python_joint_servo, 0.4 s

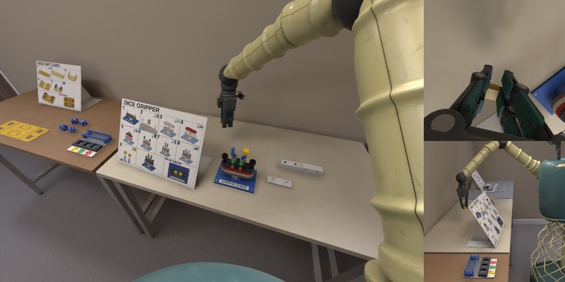R joints 132 0 25 83 -23 -55 105, 829 -4 136, -1 -1 -100, -96 -28 1, 19. Torso joints 597. Base. Camera 135 7 604, 76 7 -65, 9 -100 0
arm.servo_j([2.311, 0.000, 0.444, 1.455, -0.401, -0.958, 1.841])
arm.gripper.move(0.019)
torso.move(0.597)
base.move(0.000, 0.000, 0.000)

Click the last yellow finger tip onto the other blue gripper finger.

arm.servo_j([2.458, 0.148, 0.579, 1.744, -0.595, -0.978, 1.374])
arm.gripper.move(0.010)
